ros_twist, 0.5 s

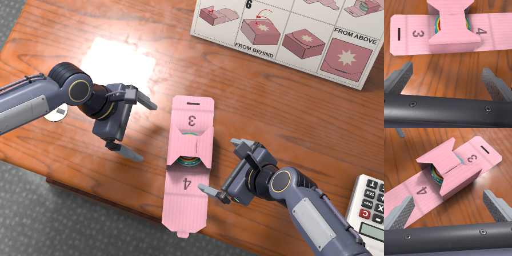R 471 -116 71, 27 62 -73, 92 -39 1, 110. L 510 62 66, -3 -58 -81, -100 1 3, 110. Base. Camera 139 -130 1294, 31 7 -95, 22 -97 0

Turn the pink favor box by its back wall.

right_twist: {linear: {x: -0.052, y: 0.033, z: -0.015}, angular: {x: 0.01, y: -0.02, z: -0.72}}
right_gripper: {position: 0.110}
left_twist: {linear: {x: 0.036, y: 0.023, z: -0.031}, angular: {x: -0.45, y: 0.01, z: -0.35}}
left_gripper: {position: 0.110}
cmd_vel: {linear: {x: 0.000, y: 0.000}, angular: {z: 0.000}}
